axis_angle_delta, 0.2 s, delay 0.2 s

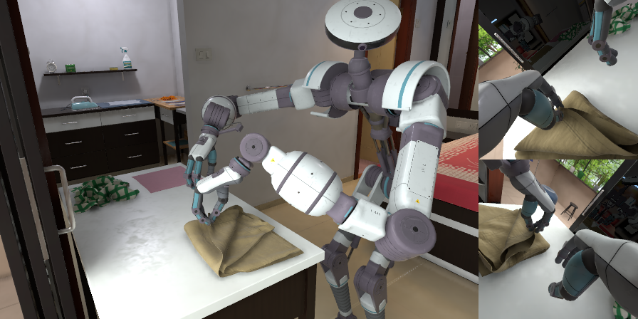R 687 -181 972, 7 4 -100, 90 43 8, 48, tips 21 23 153, 30 92 154, 6 92 155. L 755 -4 932, 10 -5 -99, -93 36 -11, 0, tips 22 -53 151, 30 -72 155, 6 -66 152. Base. Camera 1151 805 1394, -50 -81 -30, -84 54 -3

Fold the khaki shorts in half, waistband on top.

right position: 0.0 0.0 0.1; thumb: 0.0 0.0 0.0; index: 0.0 0.0 0.0; middle: 0.0 0.0 0.0
left position: -2.8 1.9 1.9; rotation: -0.37 -0.87 -0.34 6.8; thumb: 0.1 -0.9 -0.3; index: -0.1 1.1 -0.4; middle: 0.0 0.0 0.0
base: 0.0 0.0 0.0
